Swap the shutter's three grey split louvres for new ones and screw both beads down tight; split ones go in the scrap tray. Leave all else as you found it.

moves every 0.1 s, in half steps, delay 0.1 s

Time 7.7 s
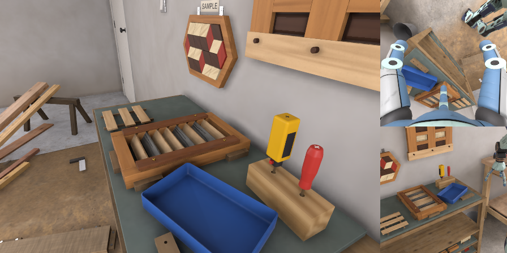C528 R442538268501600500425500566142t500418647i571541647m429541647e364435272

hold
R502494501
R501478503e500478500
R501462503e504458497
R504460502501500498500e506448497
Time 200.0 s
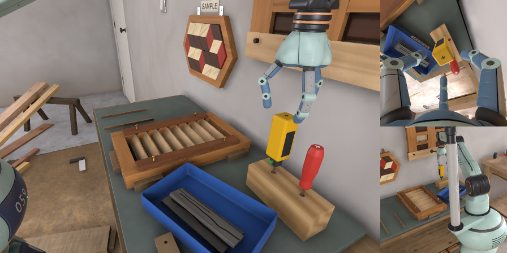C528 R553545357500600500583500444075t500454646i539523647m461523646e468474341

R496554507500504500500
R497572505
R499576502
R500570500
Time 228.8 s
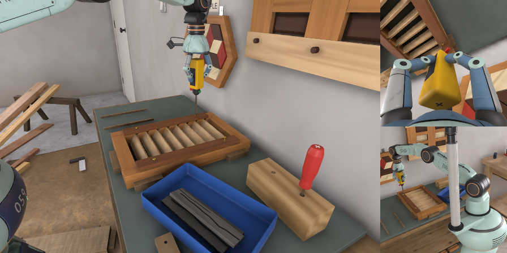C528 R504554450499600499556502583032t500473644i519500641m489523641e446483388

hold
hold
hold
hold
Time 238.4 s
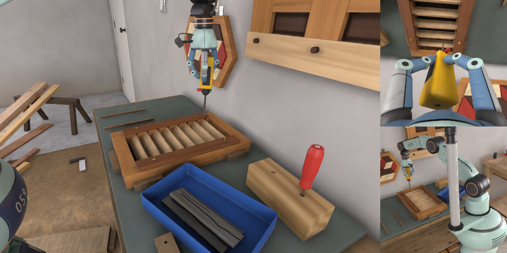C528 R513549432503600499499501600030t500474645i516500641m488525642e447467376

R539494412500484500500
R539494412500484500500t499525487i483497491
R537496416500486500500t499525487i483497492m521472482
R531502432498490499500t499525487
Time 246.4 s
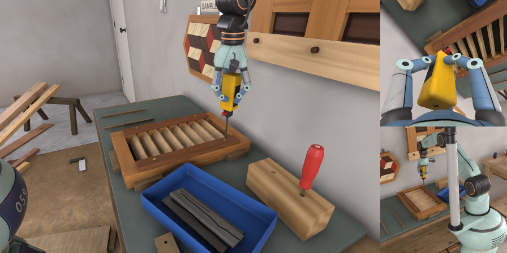C528 R528555400502600503418500557029t500475645i515499641m493526640e454462360

R492494502501562498500t498523489i485490489m519482486
R492494502501540498500t498523488m515482488
R497500501t498524488i482493489m511483491
Rt498525488
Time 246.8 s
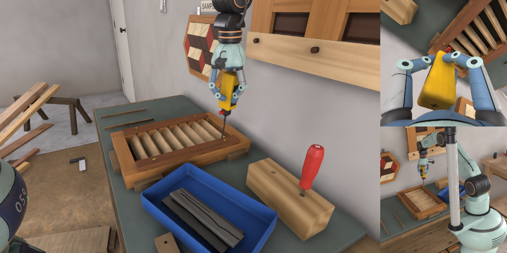C528 R527554400504600503440500580030t500474646i518496640m500525638e453460360

Rt498525488
R498496499t498525487
R498490499502500501500t498525487
R500482500t498525487i483493489
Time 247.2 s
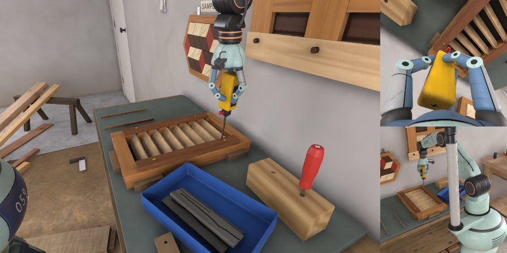C528 R527555400504600503440500580030t500474646i518496640m499525638e453460360

R500474500t498525487
R504472493t498525487i483492489m510484491
R515480472500504500500t498525487m510484492
R530490446498512499500t498525487
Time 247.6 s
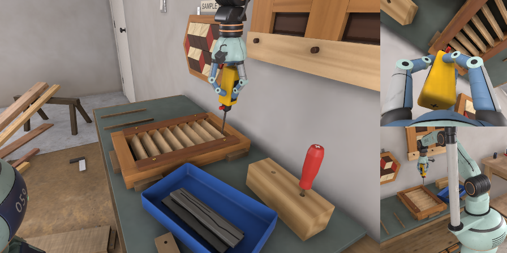C528 R527550400504600503440499580030t500474646i518496640m499525638e452459359

R542492420496516498500t498525487
R549492408496518498500t498525487
R551490403495520497500t498525487
R552492405495520497500t498525487i484492489m509483492
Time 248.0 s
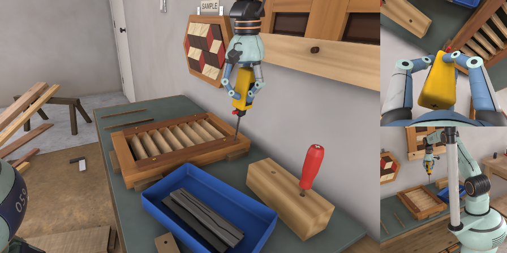C528 R536548384505600501449501586031t500474646i518495640m499525638e456460353

R552492405496520495500t499525487
R549496411496518495500t499525487i484491489
R538502427496514498500t499525487i484492490
R525510450498510499500t499525487
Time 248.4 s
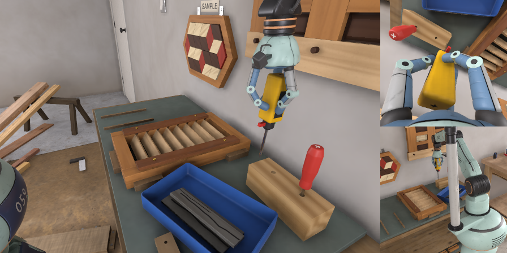C528 R548547364507600497463505593031t500474646i518494640m499525638e461463345

R512506479t499525487
R503500495t499525487
R499496502498500499500t499525487m509483493
Rt499525487
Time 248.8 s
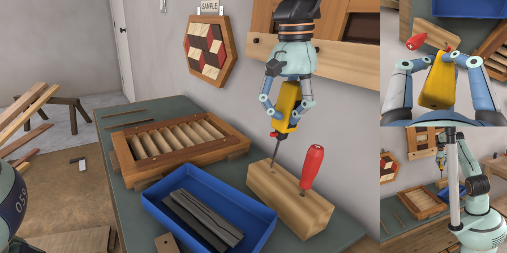C528 R551549357507600496467506594031t500474646i518494639m499525638e464466342

Rt499525487
R500498500t499525487
Rt499525487m508482493
Rt499525487
Rt499525487
Rt499525487
R499500497501498498500t499526487
R499508493504490493500t499526487i485493491
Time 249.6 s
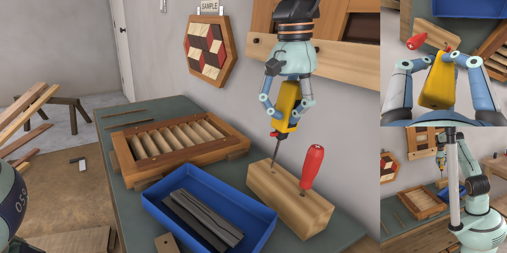C528 R551549357507600496467507594031t500474646i518494639m499525639e464466342

R499516490506486489500t499526486
R499526493504490493500t499526486
R499536497501496498500t499526486
R500554500t499526486m508481493
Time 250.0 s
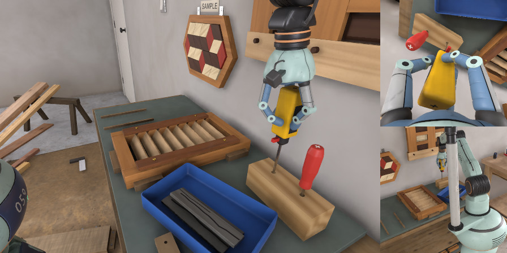C528 R551552356513599499460506592031t500474646i518494639m499526639e462463341

R500560500t499526486
R500558500t499526486m507481493
R500544500t499526486
R498522499t499526486
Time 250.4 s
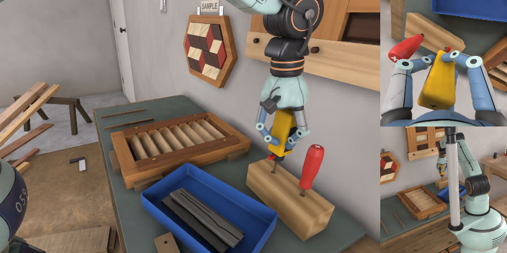C528 R551565356512599499460506591031t500474645i518493639m499526638e465468341

R498504499t499526486
Rt499526486
Rt499526486
R500500500t499518492i490496495m506489496
Rt500504499i498499499m501497500
Rt500498500i501501500m499501500
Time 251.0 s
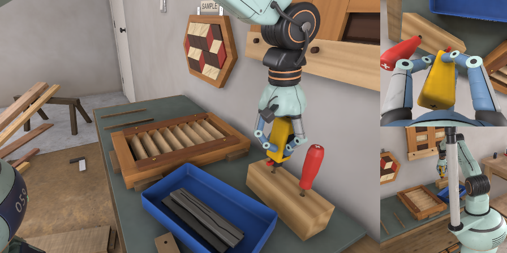C528 R551568356512599499460506592031t500474645i518493639m499526638e466470341

Rt500497500i503502500m497502500
Rt500494500i508506502m490503502
Rt500480500i522520505m470504506
Rt500480500i521523506m458503506
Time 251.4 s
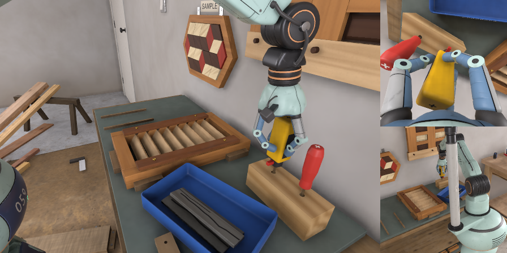C528 R551568356512599499460506591037t500470646i521495640m496527639e465469342

Rt500487500i516520504m458503503
Ri506514502m468503500
Ri502508501m491496501
R500492500m505494502
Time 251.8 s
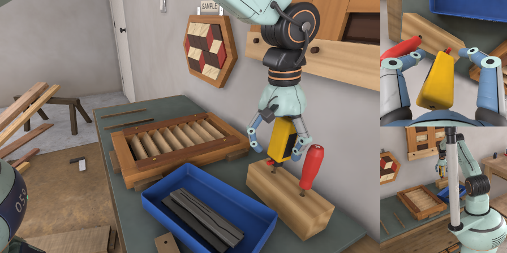C528 R551568356512599499460506591084t500452646i541519646m451530645e466470342

R500468500m511494501
R500438500m508497501
R500414500i500501500
R493402501m502499500
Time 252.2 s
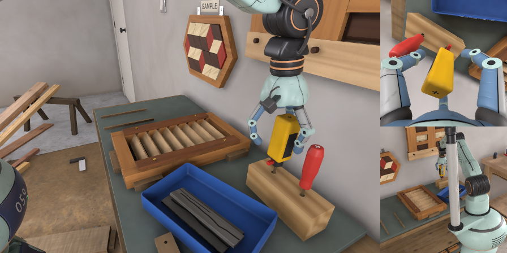C528 R551561356513599499460506591081t500452646i541523646m456525646e464466341

R469408503
R441428508
R415454513
R400476516
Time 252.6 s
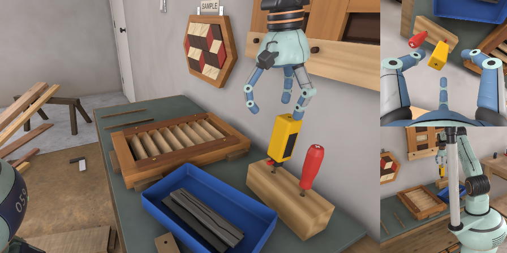C528 R545542356513599499460506591080t500452646i541524646m458524646e455454340

R395484513
R402488512
R423490510
R448494508
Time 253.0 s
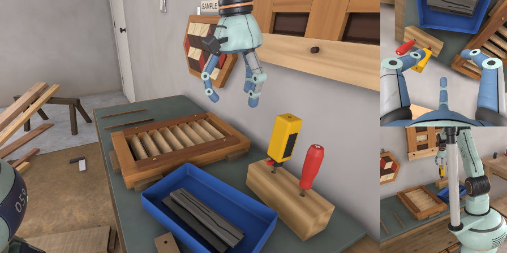C528 R523538359513599499460506591079t500452646i541524646m458524646e438438340

R475498504
hold
hold
hold
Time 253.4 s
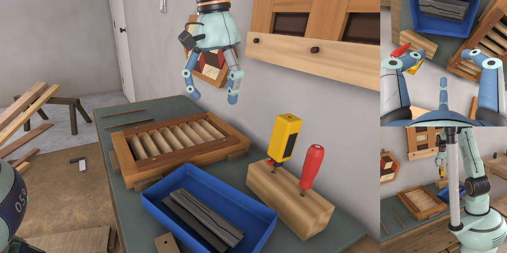C528 R516537360513599499460506591079t500452646i541524646m458524646e433435340

hold
hold
hold
hold
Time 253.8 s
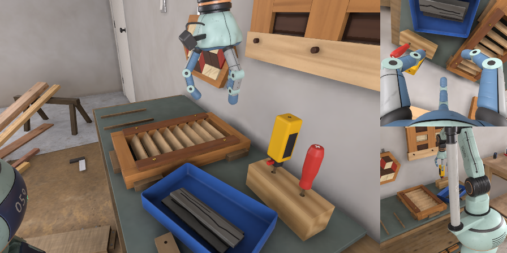C528 R516537360512599499460506591079t500452646i541524646m458524646e433435340

hold
hold
hold
hold
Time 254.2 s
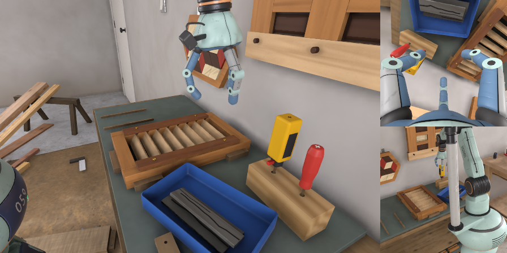C528 R516537360512599499460506591079t500452646i541524646m458524646e433435340

done
